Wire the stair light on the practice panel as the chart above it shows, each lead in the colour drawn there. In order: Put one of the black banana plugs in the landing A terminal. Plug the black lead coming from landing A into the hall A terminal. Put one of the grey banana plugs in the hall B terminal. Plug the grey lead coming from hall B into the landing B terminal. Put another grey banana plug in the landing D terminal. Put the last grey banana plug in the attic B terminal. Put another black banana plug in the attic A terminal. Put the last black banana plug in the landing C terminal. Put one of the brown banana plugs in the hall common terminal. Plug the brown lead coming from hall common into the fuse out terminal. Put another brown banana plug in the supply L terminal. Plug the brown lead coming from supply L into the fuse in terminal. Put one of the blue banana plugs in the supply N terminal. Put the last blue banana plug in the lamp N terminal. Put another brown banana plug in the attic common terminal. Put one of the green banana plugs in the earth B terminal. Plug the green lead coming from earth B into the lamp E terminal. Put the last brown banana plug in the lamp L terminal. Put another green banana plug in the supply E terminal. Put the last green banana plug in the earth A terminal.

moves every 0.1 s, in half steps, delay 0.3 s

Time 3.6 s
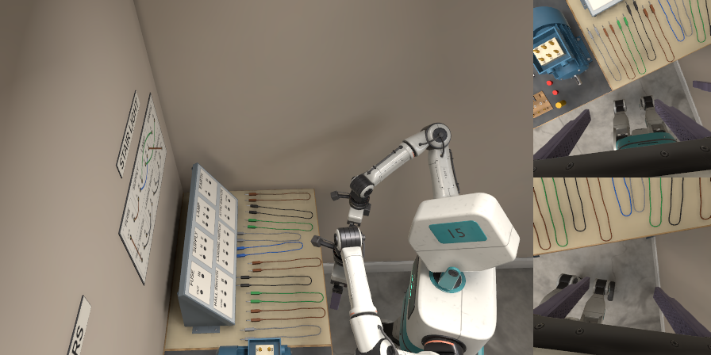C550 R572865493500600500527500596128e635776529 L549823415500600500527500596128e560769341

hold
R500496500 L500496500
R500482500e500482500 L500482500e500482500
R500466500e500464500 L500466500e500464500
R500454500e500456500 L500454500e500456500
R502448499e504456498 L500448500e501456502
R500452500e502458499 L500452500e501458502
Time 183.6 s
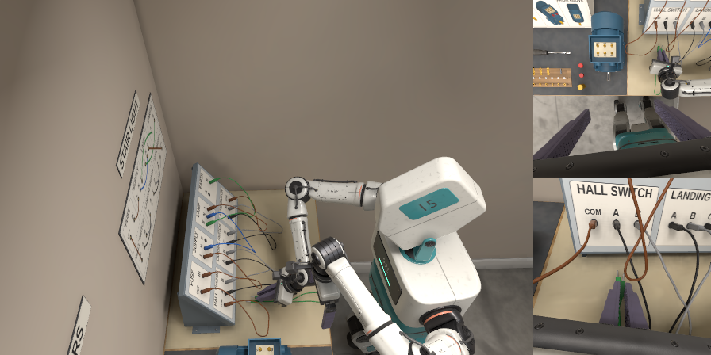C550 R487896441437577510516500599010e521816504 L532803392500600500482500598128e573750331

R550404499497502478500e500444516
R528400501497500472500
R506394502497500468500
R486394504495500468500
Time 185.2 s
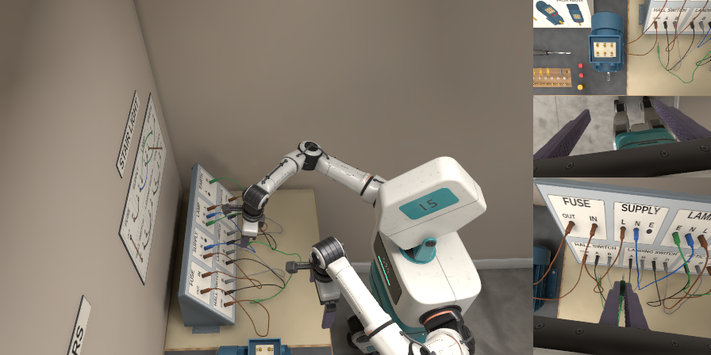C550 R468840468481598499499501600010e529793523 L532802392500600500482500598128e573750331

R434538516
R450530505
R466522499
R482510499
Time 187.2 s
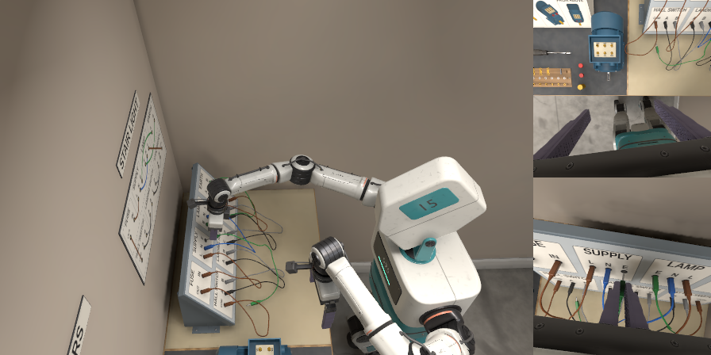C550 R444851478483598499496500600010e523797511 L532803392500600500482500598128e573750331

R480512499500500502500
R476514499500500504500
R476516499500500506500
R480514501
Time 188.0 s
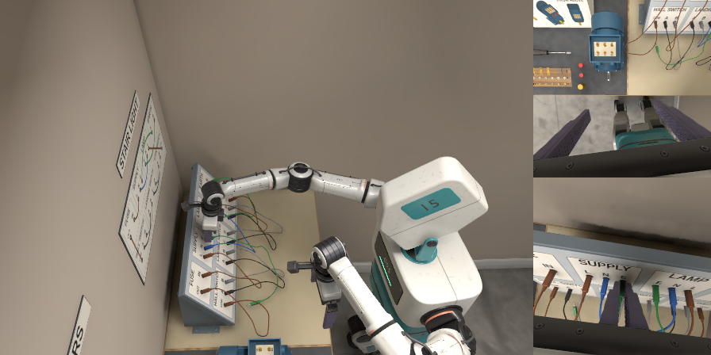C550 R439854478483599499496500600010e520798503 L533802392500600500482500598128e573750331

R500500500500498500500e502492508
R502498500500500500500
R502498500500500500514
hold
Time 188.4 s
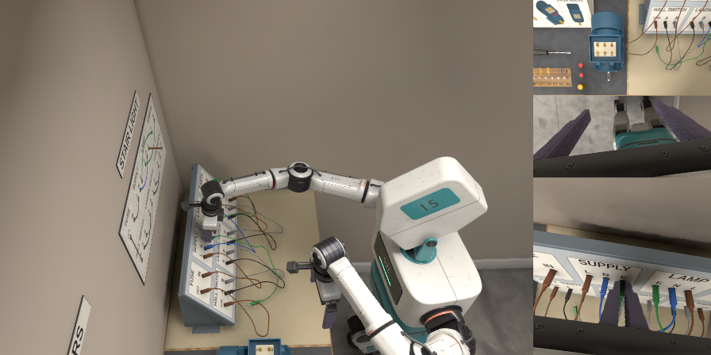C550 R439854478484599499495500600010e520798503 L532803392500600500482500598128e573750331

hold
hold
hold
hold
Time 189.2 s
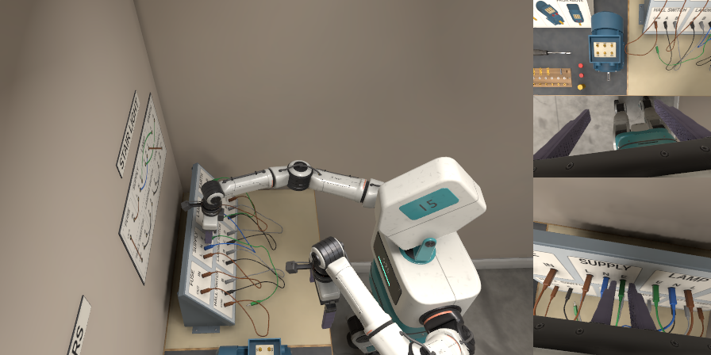C550 R440853478483599499495500600024e521797504 L532803392500600500482500598128e573750331

R552450491500500500476
R571462476500498500500
R587478460498496502500
R593494447498492506500e530500557
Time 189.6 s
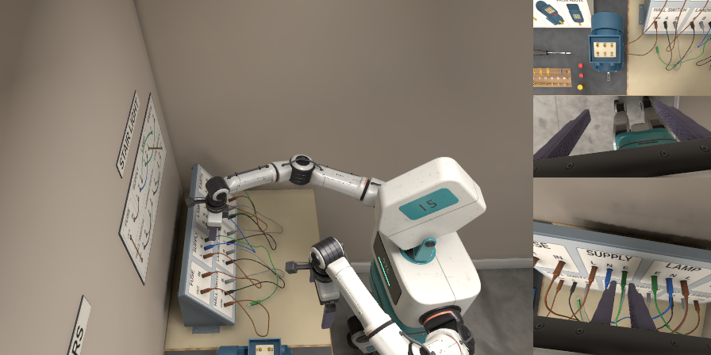C550 R447845477483599499495500600024e523794512 L532803392500600500482500598128e573750331

R592504441498486508500
R590512437496482510500
R588514435496482512500
R588516437496482512500
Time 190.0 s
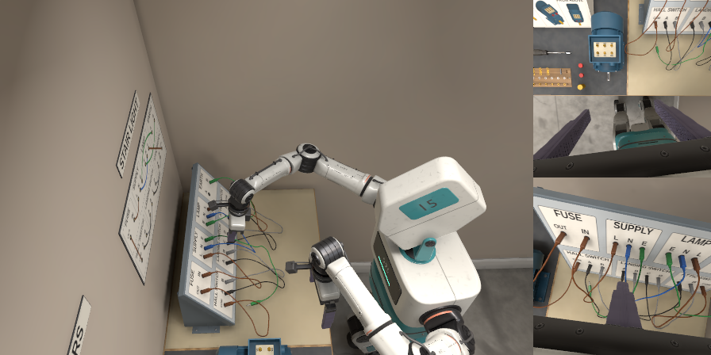C550 R464842468478598498491500600000e528794522 L532802392500600500482500598128e573750331

R586520438496480514500
R580536444495482518500e508510514
R573554452493486520500
R553576470493490524500
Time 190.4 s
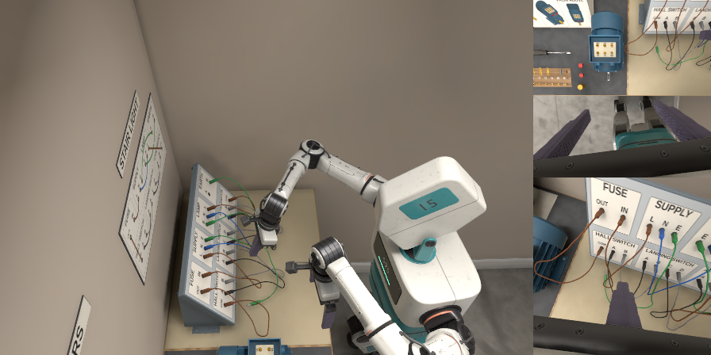C550 R483845454468595492477500597000e531796528 L532803392500600500482500598128e573750331

R536592485491494526500
R520600493489498528500
R506600498489500530500
R484596494491500528500
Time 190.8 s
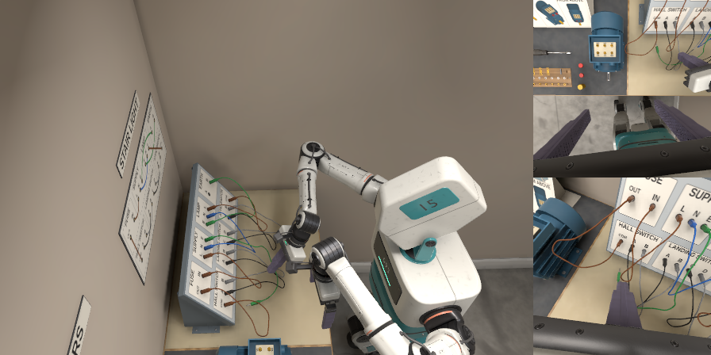C550 R497859446453587485468499595000e533801531 L532803392500600500482500598128e573750331

R462592489493500522500e506558494
R450582485494498512500e498538484
R450568485498498506520
R460548489
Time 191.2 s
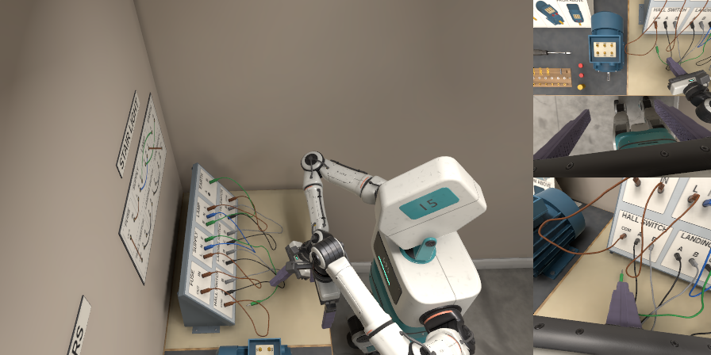C550 R495883444435573478468500595000e537819533 L532802392500600500482500598128e573750331

R474530493
R486512496
hold
hold
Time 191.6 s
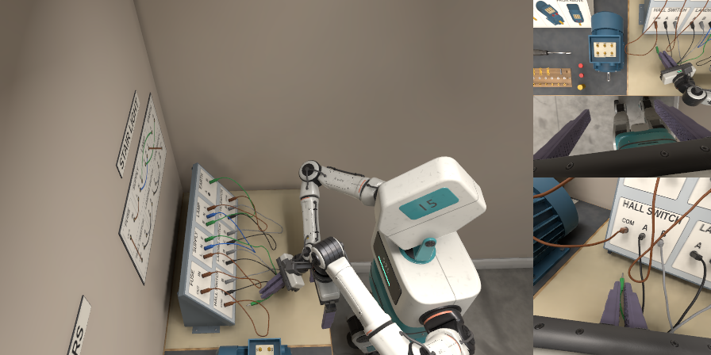C550 R487894442433571477468500595018e535824529 L532803392500600500482500598128e573750331

hold
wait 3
R492508496
R482518495
R476528493
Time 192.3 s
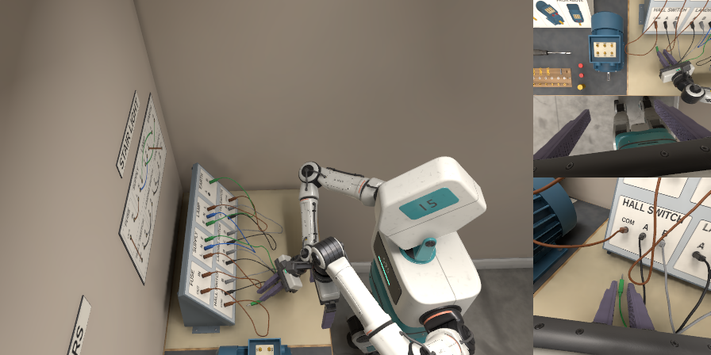C550 R486895441433571477468500595020e535825529 L532803392500600500482500598128e573750331

R476534491
R482532493
R490526496
R498516498
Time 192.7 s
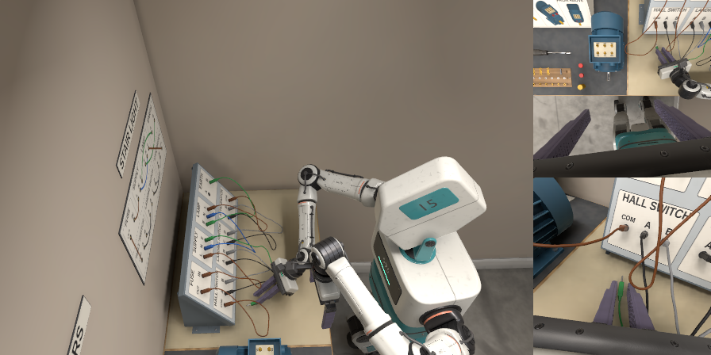C550 R482900440433571477468500595020e534826527 L532803392500600500482500598128e573750331

hold
hold
R500500502500500500480
hold
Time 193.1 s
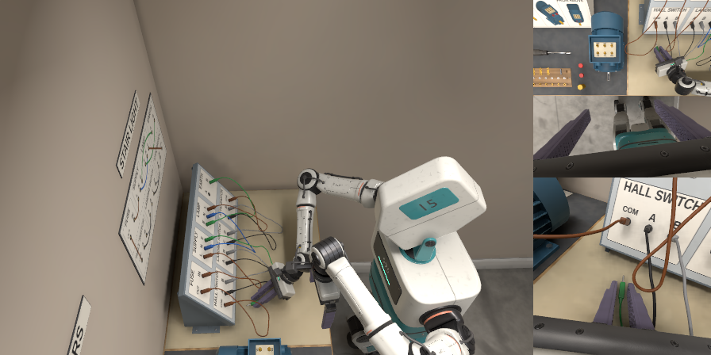C550 R480904439433571477468500595020e534829524 L532803392500600500482500598128e573750331

R500500500
hold
hold
hold
hold
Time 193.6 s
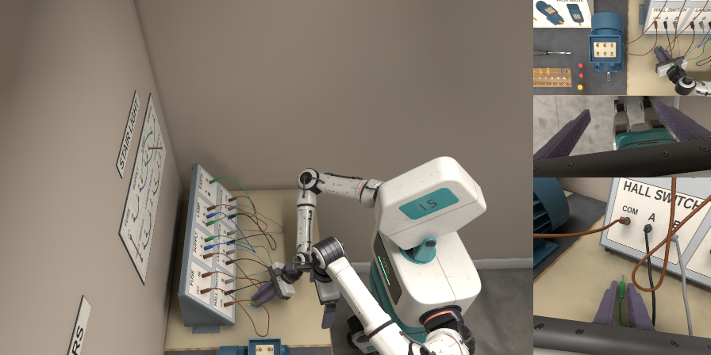C550 R480904439433571477467500595010e534829524 L532803392500600500482500598128e573750331

hold
R504484502e496486504
R512466504
R532446511
R553432519
R565424520502500496500
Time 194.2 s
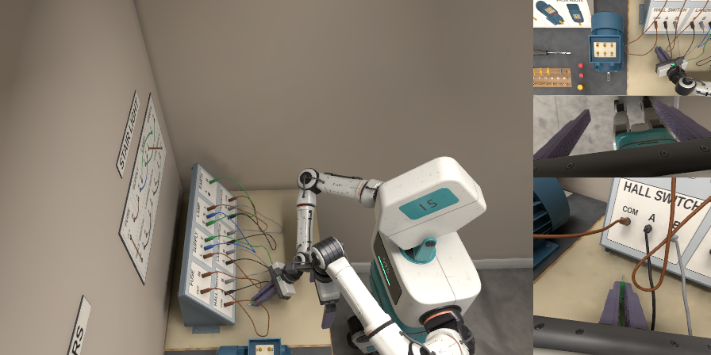C550 R481903439433571477467500595010e534828525 L532803392500600500482500598128e573750331

R569418518504500492500e507456524
R564410512506500486500e496442514
R554406506507500478500
R530400503509500474500
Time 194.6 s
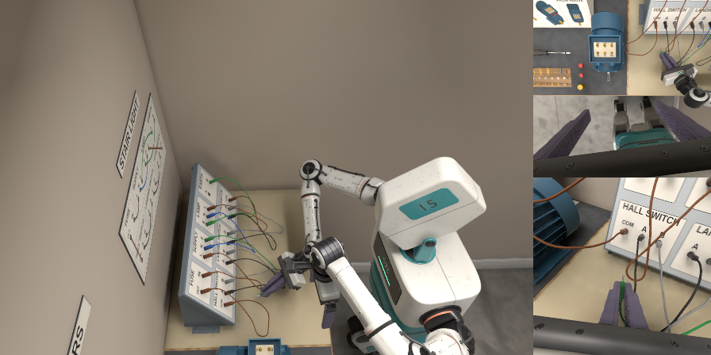C550 R491889443434571477467500595010e536823531 L532802392500600500482500598128e573750331

R508394502511500472500
R490396508511502472500
R477404521509502474500
R465424547509504480500
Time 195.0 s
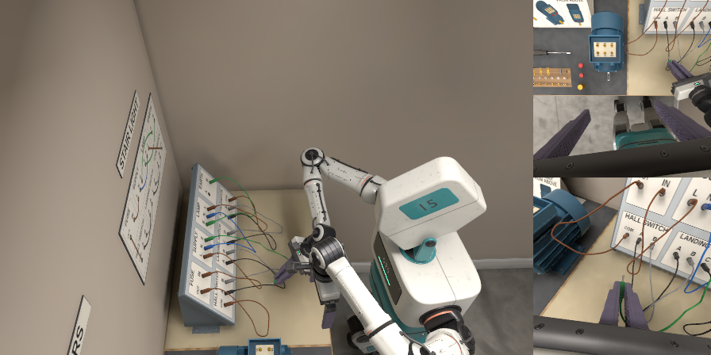C550 R502868445445581481467500594010e535809533 L532803392500600500482500598128e573750331

R458448573510506486500e525470527
R453472591508506490500
R451486599508508494500
R451492601508508498500
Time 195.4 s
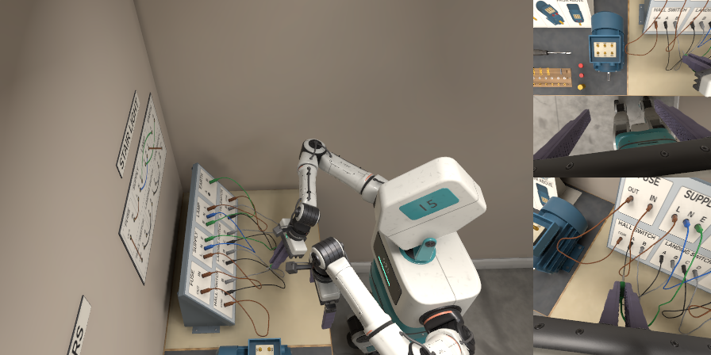C550 R498848450461591488469499595010e534797532 L532803392500600500482500598128e573750331

R453492603510508498500
R453492603510508498500
R451492601508508498500
R451492601508508498500e518494513
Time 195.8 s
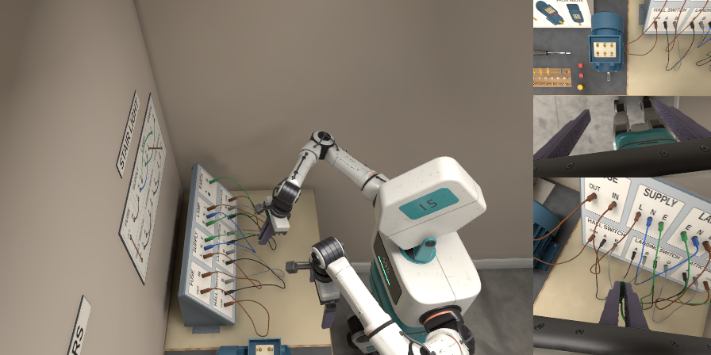C550 R487843471466594495473495596010e542796541 L532803392500600500482500598128e573750331

R451492601510508498500
R451492601510508498500
R451494601508508498500
R449496599508506498500
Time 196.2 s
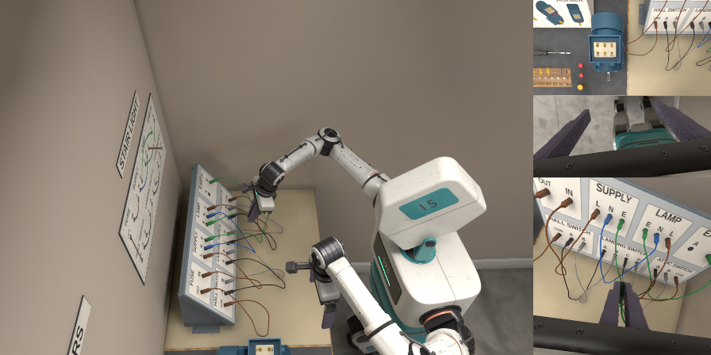C550 R476842494469595503479490597010e548797545 L532803392500600500482500598128e573750331

R445500594508506498500
R432518578508504498500
R422534558
R425538534502502502500e459500461
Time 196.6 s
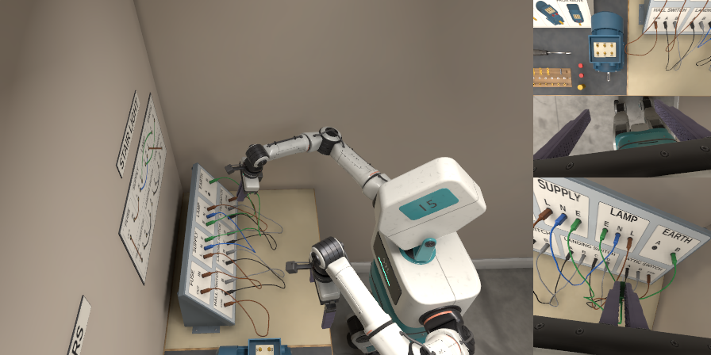C550 R464840519472596510484485598010e547797544 L532802392500600500482500598128e574750331

R436536516
R450526505502500504500
R464520499
R480510497
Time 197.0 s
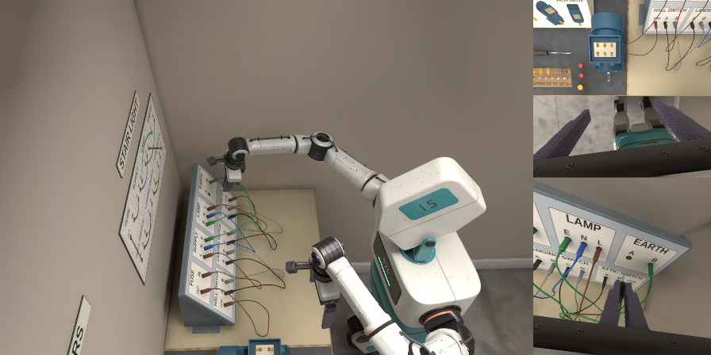C550 R449847531474596513486483598010e538797536 L532802392500600500482500598128e573750331

hold
hold
hold
R496504500
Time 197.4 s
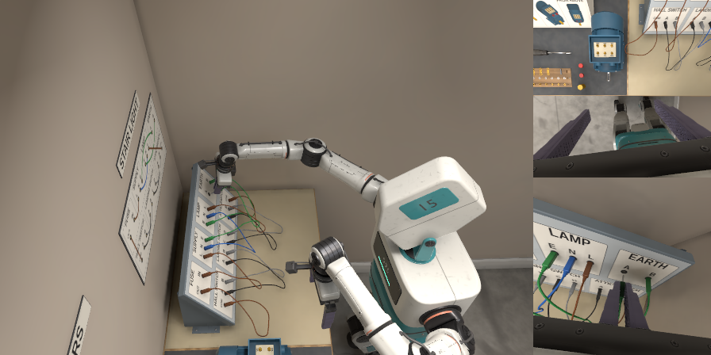C550 R442851531473595514486482597010e534798532 L532803392500600500482500598128e573750331

R492506500500500498500
R488508498
R484510498
R480512499
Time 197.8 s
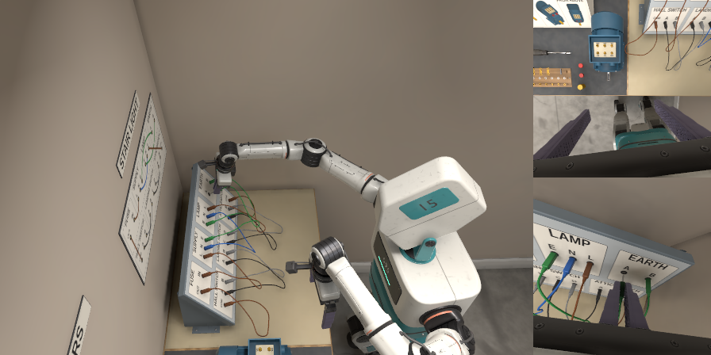C550 R442851531473595514486482597010e534798532 L532803392500600500482500598128e573750331

R478514497500500502500
R476516497500500504500
R476516499500500506500
R480514499500500506500
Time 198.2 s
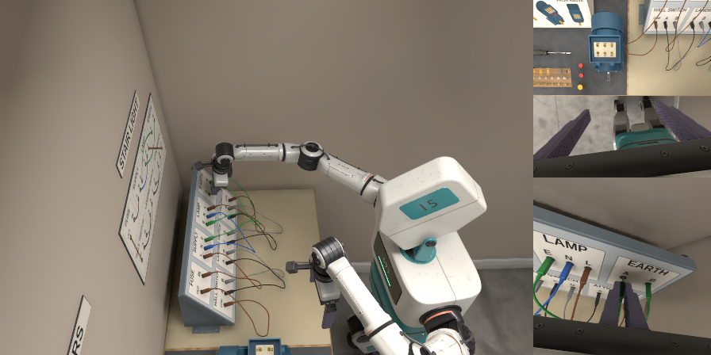C550 R439853531474596513486482597010e531798527 L532802392500600500482500598128e573750331

R482512499
hold
hold
R492506498500498502500
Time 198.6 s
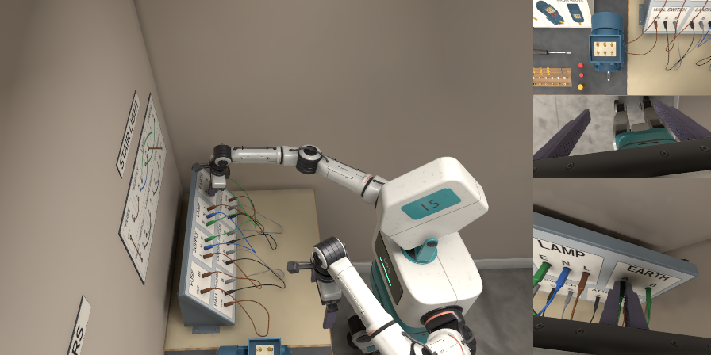C550 R437854531473595514487482597010e529799525 L533802392500600500482500598128e573750331

R500500500500498500500
R502500498
R502500498498500500514
hold
hold
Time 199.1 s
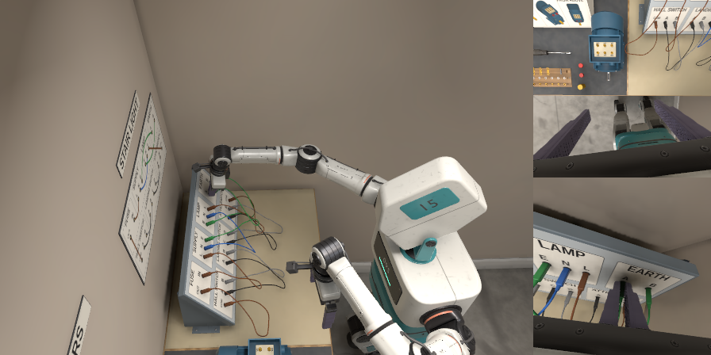C550 R437854531473595515486481597010e530799525 L532803392500600500482500598128e573750331

hold
hold
R500498500
R500496500
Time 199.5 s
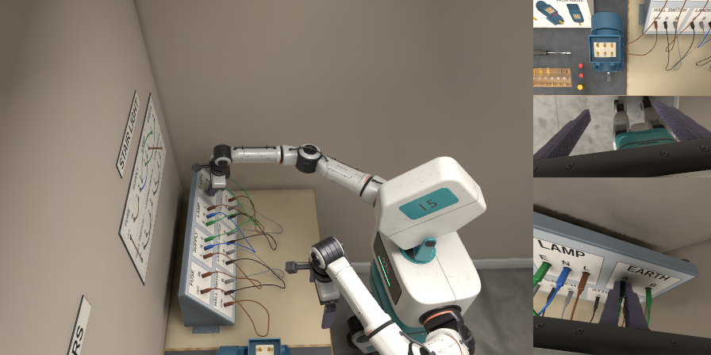C550 R437854531473595514486482597013e530799526 L532803392500600500482500598128e573750331

R504484498
R510468496
R520446493
R530430491498500500525
